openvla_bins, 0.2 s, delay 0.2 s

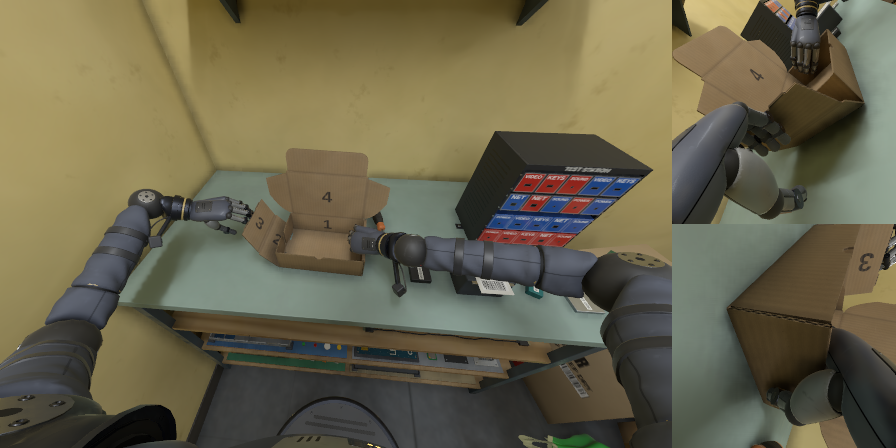R 84 55 699, 12 -8 99, -99 -2 12, 3, tips 19 38 124, 22 56 124, 3 55 124, -12 55 120, -28 55 110. L -282 12 668, 38 43 82, -91 34 25, 50, tips 15 -15 124, 21 -79 126, 4 -79 125, -13 -80 122, -27 -82 110. Base. Head 7 46. Camera 572, 0 -70 -72

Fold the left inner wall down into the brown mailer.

128 128 128 128 128 128 0 128 128 128 128 129 128 128 128 128 128 128 128 128 128 128 142 124 125 127 141 121 132 128 128 128 128 128 128 128 128 128 128 128 128 128 128 128 128 128 128 128 128
